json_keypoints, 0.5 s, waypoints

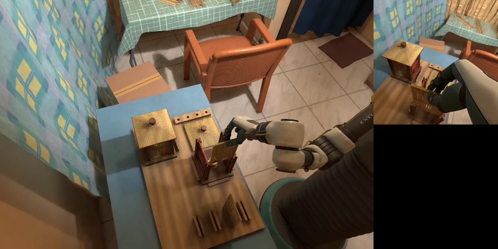R 551 -316 367, 43 -5 -90, -12 -99 0, 1, tips 16 36 124, 24 53 126, 6 53 125, -10 42 57, -21 41 53. Base. Camera 844 -23 1100, -23 -47 -85, -91 42 1
{"arm": {"points": [498.9, -309.6, 475.5, 551.9, -305.1, 367.4, 549.4, -326.4, 367.4], "thumb": [15.7, 36.4, 124.5], "index": [24.0, 53.1, 125.9], "middle": [6.0, 52.6, 125.4], "ring": [-9.7, 42.3, 57.3], "little": [-21.1, 40.6, 53.3]}, "base": [0.0, 0.0, 0.000]}

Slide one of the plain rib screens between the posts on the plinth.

{"arm": {"points": [492.8, -314.8, 358.4, 548.4, -308.9, 251.8, 546.1, -328.8, 251.4], "thumb": [17.1, 44.2, 122.3], "index": [22.8, 48.3, 123.8], "middle": [5.7, 48.8, 123.5], "ring": [-9.8, 42.5, 56.8], "little": [-20.6, 40.5, 53.6]}}
